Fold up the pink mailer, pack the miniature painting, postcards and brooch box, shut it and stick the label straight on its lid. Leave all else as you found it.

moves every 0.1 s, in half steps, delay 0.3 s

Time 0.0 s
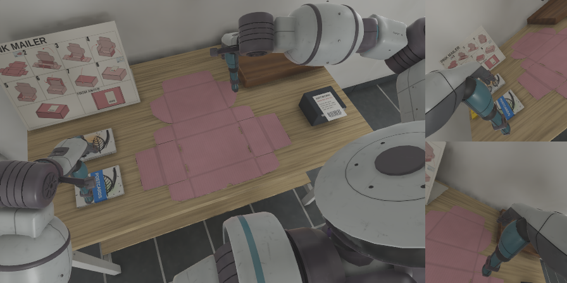C560 R516661411500600500484500599119t521486652i530630654m506630655e636623394 L419670325501600500517500401119t521513652i530370654m506370654e415694219

hold
B497502502
B488507505
B477513511
B465519516
B456524520
B449527523
B446529525
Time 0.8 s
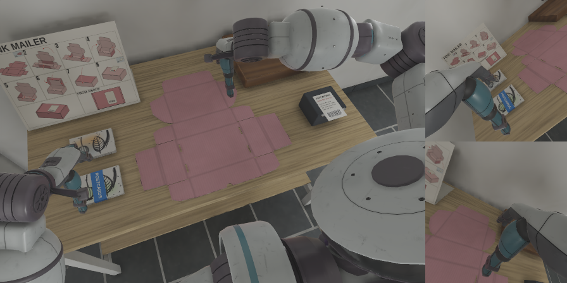C560 R508662400499600500481500598119t521486652i530630654m506630655e628623386 L414670312500600500520500402119t521513652i530370654m506370654e413693204

B445529525
B447528524
B451526523
B458522520
B468517515
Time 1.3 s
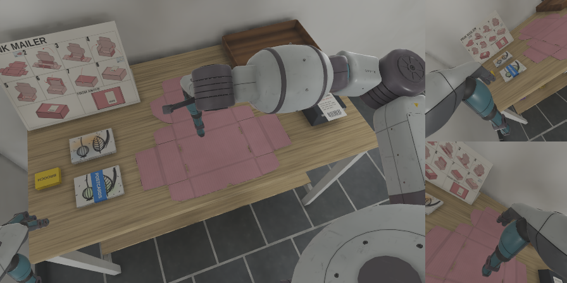C560 R484661362500600500472500596119t521486652i530630654m506630655e605623360 L398670265501600500529500404119t521514652i530370654m506370654e407694159

B479512510
B491506504
hold
hold
hold
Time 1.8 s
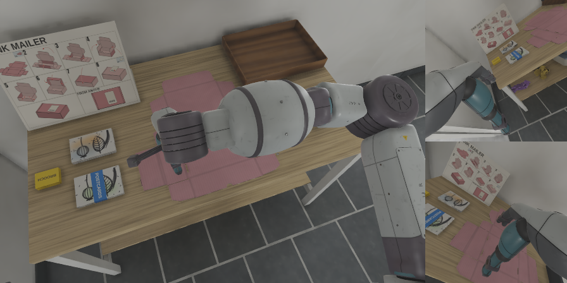C560 R473661340500600501467499594119t521486652i530630654m506630655e594623344 L392669239501600501533501406119t521514652i530370654m506370654e406694134

hold
hold
hold
hold
hold
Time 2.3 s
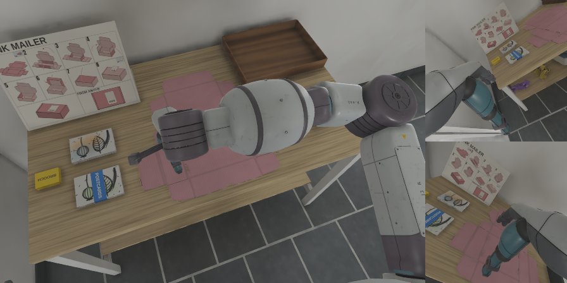C560 R473661341499600500467500595119t521486652i530630654m506630655e594623345 L392669240501600500533500406119t521514652i530370654m506370654e406693135

hold
hold
R500494500e496514502 L500494500
R500482500e489528505 L500482500e498492506
R501470498e486528503 L500470500e498484510
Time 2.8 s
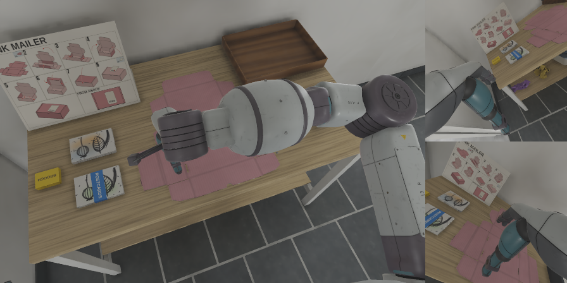C560 R473661341500600500467500595119t521486652i530630654m506630655e594623345 L392670240501600500533500406119t521514652i530370654m506370654e406694135

R501460498e486518500 L501460498e498472510
R500448500e483508496 L501448498502500501500e494460508
R500448500e483504496 L501446498e490460510
R500458500503500499500e486498495 L500456500e493464510
R498462499e489492495 L499462502e495466507
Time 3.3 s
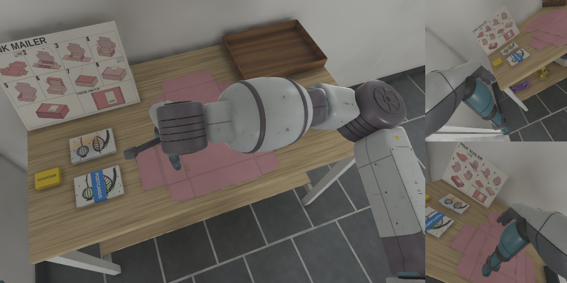C560 R473651341499600500467500595119t521486652i530630654m506630655e591628345 L392660240500600501533501406119t521514652i530370654m506370654e405687137

R500464500e492488494 L499464502e498466503
R500462500e492488494 L500462500e497466505
R500466500e492486494 L500466500e499470504
R500466500e492488494 L500464500e499468504
R499462502e490486493 L500462500e499466504
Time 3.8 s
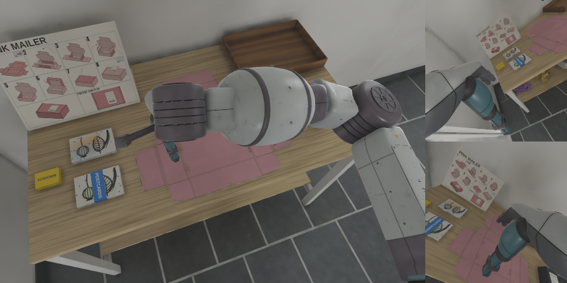C560 R473640341499600501467498595119t521486652i530630654m506630655e588626343 L392649240500600501533501406119t521514652i530370654m506370654e404678139

R500458500e488486492 L500458500e498462506
R500458500e488486492 L500456500e498462506
R500458500e487488491 L500456500e498460506
R500462500e485494490 L500460500e499464504
R500472500498500499500e485502487 L500468500e502470504
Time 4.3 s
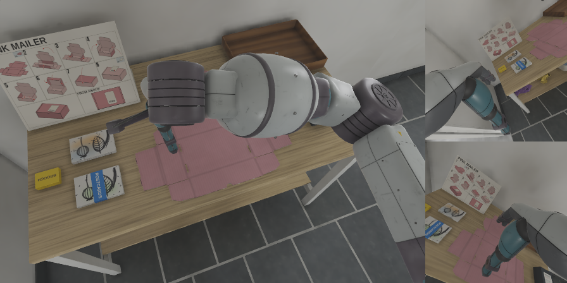C560 R473629341499600501467499595119t521486652i530630654m506630655e585622341 L392638240500600501533501406119t521514652i530370654m506370654e403668140

R499484502e485514487 L500482500498500499500e505482503
R499498502e485524490 L499496502e504494505
Re491520496
hold
hold
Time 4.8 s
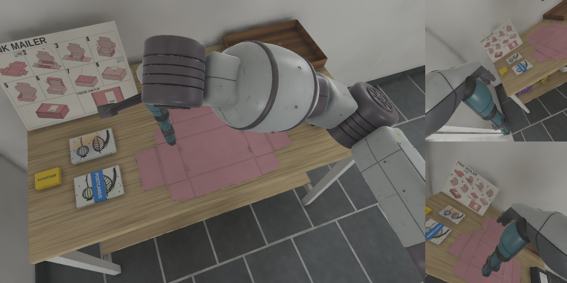C560 R473623341499600500468500595119t521486652i530630654m506630655e581624338 L392631240501600500533500406119t521514652i530370654m506370654e404662141

hold
R526520518498500499500t500502501i500498501m500498500e549480510 L517514536509500504500t500498501i500502501m500502500e506492477
R550544537496500499500t500505501i500495501m500494500e596460516 L530532572519500508500t500495501i500505501m500506500e510498475
R566552546494500498500t500508501i500492501m500491500e616450515 L542540587521500508500t500492501i500508501m500509500e512514489
R566552546493500500500t500510501i500490500m500489500e609452508 L542538587524500507500t500490501i500510500m500511500e514536512
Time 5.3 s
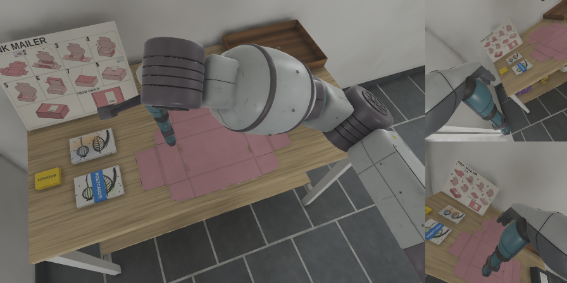C560 R474625342500600500467500595119t521487652i530629654m506630654e584624339 L392633243500600503533503406119t521513652i530371654m506370654e404661140

R563552546493500500500t500511500i500490500m500489500e595482500 L537540587526500508500t500489500i500510500m500511500e515542520
R560554544t500511500i500490500m500489500e580516497 L536542586524500507500t500489500i500510500m500511500e513538516
R561552542496500499500t500511500i500490500m500489500e571528493 L537542587523502506500t500489500i500510500m500511500
R562554543494500498500t500511500i500489500m500489500e567530491 L539540588521502508500t500489500i500511500m500511500
R562554543494500498500t500511500i500489500m500489500 L540540586517500507500t500489500i500511500m500511500
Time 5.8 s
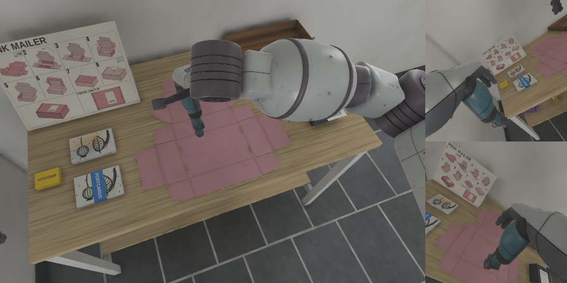C560 R491640354501600495467505594092t522502653i530614655m506615654e611617341 L402643267492597522533523409092t522498653i530386655m506386654e406667142

R561554542496500499500t500503500i500499500m500499500 L540540586514500505500t500497500i500502500m500501500
R561554542496500499500t500515499i500491499m500495499 L537544587t500485499i500509499m500505499
R558552543496500499500t499500500i500498500m500498500 L536544586t499500500i500502500m500502500e470482557
R555548540497500498500t500502500i500496500m500495500 L535542580501500498500t500498500i500503500m500504500
R551546535497500498500t501509499i500493500m500495500 L532538573498500499500t500491499i500507500m500505500
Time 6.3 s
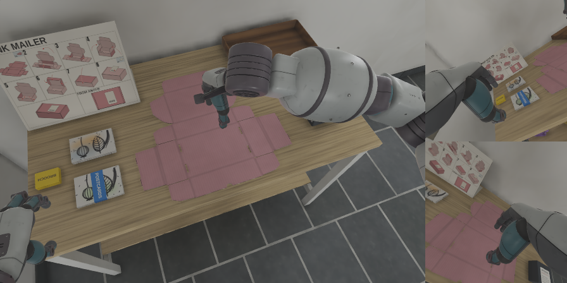C560 R508654365503599490467510594069t522514653i530603655m506604654e628626337 L412655291487593533531536412069t522486653i530397655m506396654e402665150

R548542533496502499500t501500500i500499500m500499500 L531536568495500497500t500501500i500501500m500501500
R546538532496502499500t500499500i500501500 L528534565491500496500t500501500i500499500e503542594
R542538531497500498500 L529534564491502496500e516556596
R547544535497500498500 L530538569486500495500
R551546538496500499500 L532542576482500495500t500501500
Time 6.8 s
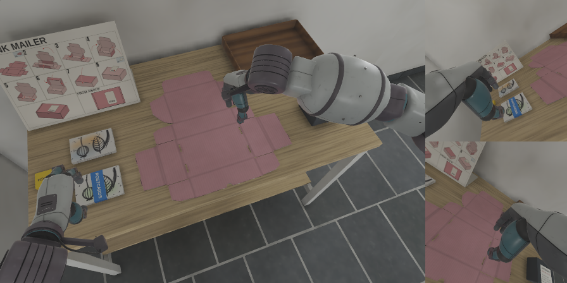C560 R521666375504599486468514594058t522520653i530597655m506599654e639631333 L420665311489595529532531411058t521481653i530403655m506401654e397666171

R559550541496500499500t500499500 L535544583479500492500
R561554542496500499500 L537546587475500490500
R561552542496500499500 L539548588472500491500
R560552544496500499500 L540550586472500491500
R560552544497500498500 L538548585474500492500
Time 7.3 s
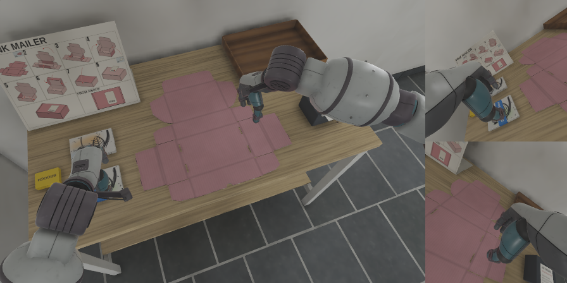C560 R536679385506598482468519593062t521517653i530599655m506599654e649636329 L429677331496599511533512406062t521483653i530401655m506401654e404677203

R559554541497500498500 L537548587474500492500
R553554539 L536550586476500493500
R545554536497500501500e514510490 L535552580479500492500
R528552527e506508495 L523554562485500494500
R509548518 L507556539492500497500
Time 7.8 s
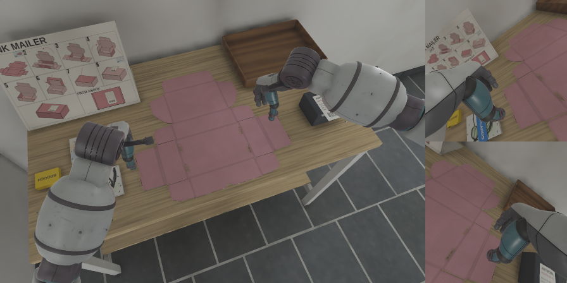C560 R551694397508597478468523592062t521517653i530599655m506599654e655640325 L440691353505599485533484407062t521483653i530401655m506401654e417679236

R499538509501500498500 L497548518
R496522502 L497530505
R498508499 L498512499
L498504499
hold
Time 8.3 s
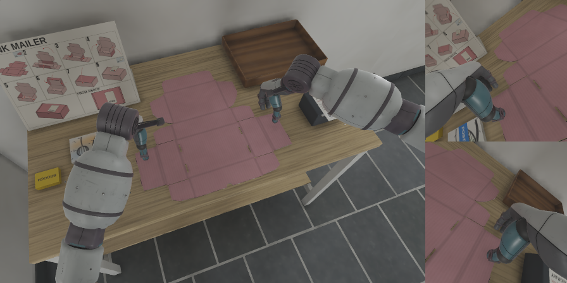C560 R554705402508597477468525592062t521517653i530599655m506599654e655643324 L443703363508597477532475409062t521483653i530401655m506401654e424680245

hold
hold
Re498514496
Re491538492
R500500500e487556486
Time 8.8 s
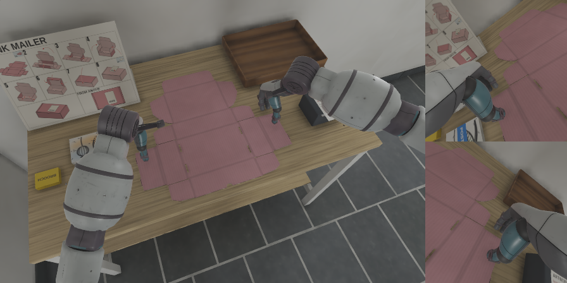C560 R555706401508597477468524592062t521517653i530599655m506599654e655644324 L443704363508597477532476408062t521483653i530401655m506401654e424681244

Re481562485
Re477562484
Re475560483
Re471562482
Re468560483
